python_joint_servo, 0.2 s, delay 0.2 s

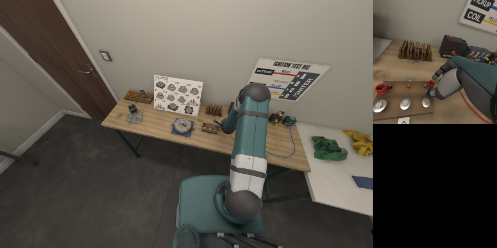R joints 12 56 114 -33 38, 603 -78 49, 27 32 -91, 76 -65 0, 16, tips 15 25 124, 15 69 126, 7 43 74. Torso joints 783. Base. Head 1 54. Camera 13 174 876, 59 1 -81, 2 -100 0
arm.servo_j([0.203, 0.979, 1.990, -0.584, 0.659])
arm.gripper.move(0.016)
arm.move_thumb(0.015, 0.025, 0.124)
arm.move_index(0.015, 0.069, 0.126)
arm.move_middle(0.007, 0.043, 0.074)
torso.move(0.783)
base.move(0.000, 0.000, 0.000)
head.move(0.017, 0.943)

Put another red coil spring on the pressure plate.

arm.servo_j([0.200, 0.985, 1.986, -0.587, 0.662])
arm.gripper.move(0.009)
arm.move_thumb(0.015, 0.029, 0.124)
arm.move_index(0.015, 0.063, 0.126)
head.move(0.015, 0.941)
